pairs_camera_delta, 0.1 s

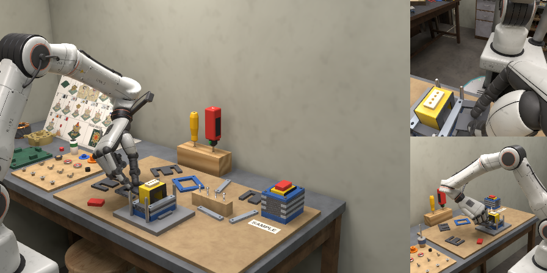R -212 131 1465, 41 91 0, -64 30 -71, 0, tips 19 52 177, 24 79 179, 9 65 89, -14 61 80, -31 60 72. Base. Camera 1496, -2 -94 -33

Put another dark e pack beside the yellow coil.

position x=+1 y=+1 z=-2 rotation rx=-0.5 ry=+3.5 rz=-1.0 thumb thumb_x=+4 thumb_y=+19 thumb_z=-6 index index_x=+2 index_y=-18 index_z=-7 middle middle_x=+0 middle_y=+0 middle_z=+0 ring ring_x=+0 ring_y=+0 ring_z=+0 little little_x=+1 little_y=-1 little_z=+1 | base forward=+0 left=+0 turn_left=+0.0
